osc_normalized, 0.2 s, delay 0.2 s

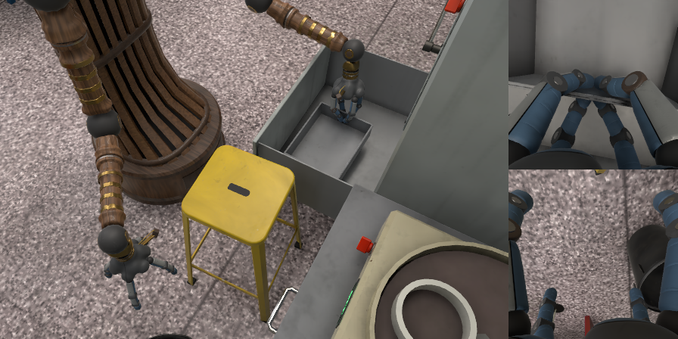R 446 -591 373, 2 0 -100, 56 -83 1, 195, tips 0 -110 179, 109 0 179, 0 109 179, -109 0 179. L 759 341 421, 19 -27 -94, -69 -72 7, 6, tips 0 15 178, 15 3 178, 1 -11 177, -11 -3 178. Camera 1010 -734 1670, -29 45 -84, 85 53 -2

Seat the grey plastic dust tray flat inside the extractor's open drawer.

[0.000, 0.000, 0.000, 0.000, 0.000, 0.000, -1.00, 0.000, 0.000, 0.000, 0.000, 0.000, 0.000, 0.000, 0.000, 0.000, 0.000, 0.000, 0.000, 0.002, -0.002, 0.003, -0.005, -0.004, 0.015, 1.00, 0.000, 0.000, 0.000, -0.006, -0.007, 0.000, 0.000, 0.000, 0.000, 0.000, 0.013, 0.000]
